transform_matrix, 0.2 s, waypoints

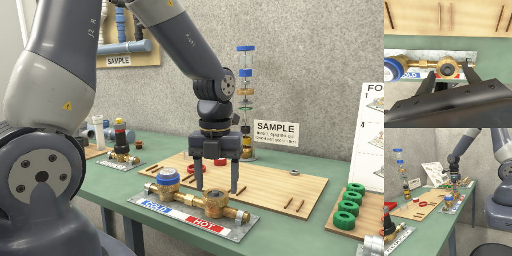R 399 -78 73, 0 0 -100, 30 -95 0, 67. Base. Camera -89 -372 340, 79 57 -23, 58 -81 -4
matrix: 0.952 0.305 -0.004 0.399 0.305 -0.952 -0.001 -0.078 -0.004 0.000 -1.000 0.073; gripper: 0.067
base: 0.000 0.000 0.000

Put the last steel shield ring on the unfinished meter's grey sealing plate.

matrix: 0.850 0.526 -0.004 0.426 0.526 -0.850 -0.002 -0.087 -0.004 0.000 -1.000 0.105; gripper: 0.042
